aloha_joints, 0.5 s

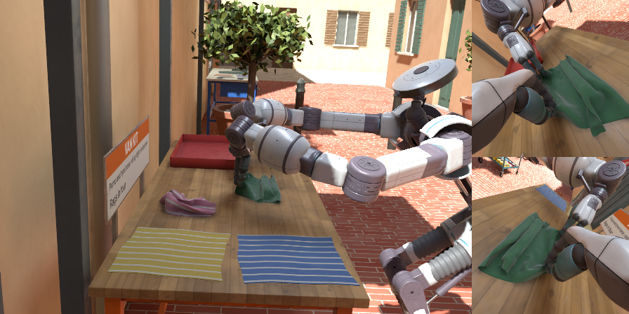R joints 123 27 -78 74 110 -70 -48, 860 13 909, 6 3 -100, -2 100 3, 0, tips 21 54 151, 30 69 154, 6 67 153. L joints 118 39 -69 73 110 -80 -58, 869 177 908, 5 -3 -100, -1 100 -3, 0, tips 21 -52 152, 30 -69 154, 6 -64 153. Torso joints 272. Base. Camera 881 1900 1459, 0 -97 -26, -100 -2 4
[2.063, 0.688, -1.199, 1.272, 1.920, -1.399, -1.021, 0.00, 0.021, -0.052, 0.152, 0.030, -0.069, 0.154, 0.006, -0.064, 0.153, 2.148, 0.475, -1.354, 1.295, 1.913, -1.224, -0.842, 0.00, 0.021, 0.054, 0.151, 0.030, 0.069, 0.154, 0.006, 0.067, 0.153, 0.272, 0.000, 0.000, 0.000]

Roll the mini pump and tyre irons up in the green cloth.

[2.057, 0.813, -1.194, 1.515, 1.873, -1.263, -0.984, 0.00, 0.024, -0.074, 0.143, 0.029, -0.052, 0.147, 0.006, -0.061, 0.150, 2.175, 0.579, -1.372, 1.538, 1.800, -1.090, -0.753, 0.00, 0.024, 0.073, 0.143, 0.030, 0.053, 0.148, 0.006, 0.063, 0.150, 0.270, 0.000, 0.000, 0.000]
